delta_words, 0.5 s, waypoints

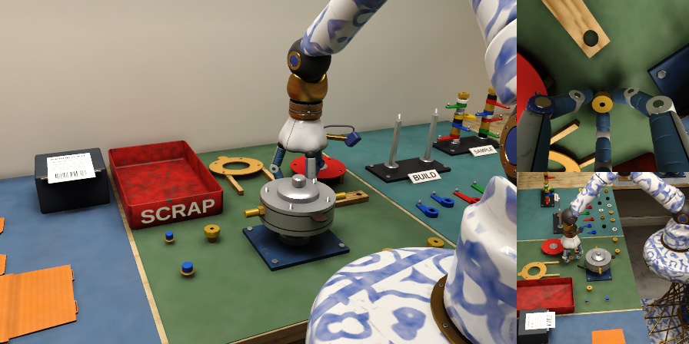R 92 403 796, 0 100 0, -70 0 -71, 27, tips 0 -22 146, 18 10 146, -18 11 146. Base. Camera 429, 1 42 91, 100 -3 0

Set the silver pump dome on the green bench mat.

R up 35 near 1 cw 1 open 6t500499500i503501500m497502501 B500500500
